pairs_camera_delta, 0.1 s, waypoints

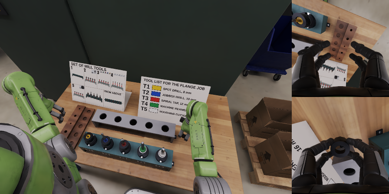R 228 212 825, 1 61 79, -54 67 -51, 28, tips 19 -22 146, 18 22 145, -18 22 145, -18 -23 146. L -462 109 712, 0 62 78, -100 7 -5, 50, tips 18 33 147, 18 -33 146, -18 -33 147, -18 33 147. Base. Camera 883, 0 -62 -79

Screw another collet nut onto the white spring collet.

R: position x=-20 y=-3 z=-36 rotation rx=-0.6 ry=-13.2 rz=-16.4 grip=-15 thumb thumb_x=-1 thumb_y=+20 thumb_z=-8 index index_x=+0 index_y=-29 index_z=-13 middle middle_x=+0 middle_y=-30 middle_z=-14 ring ring_x=+0 ring_y=+31 ring_z=-14 | L: position x=+1 y=+0 z=+0 rotation rx=+0.0 ry=+0.0 rz=+0.0 grip=+1 index index_x=+0 index_y=-1 index_z=+0 middle middle_x=+0 middle_y=+0 middle_z=-1 ring ring_x=+0 ring_y=+0 ring_z=+0 | base forward=+0 left=-1 turn_left=+0.0
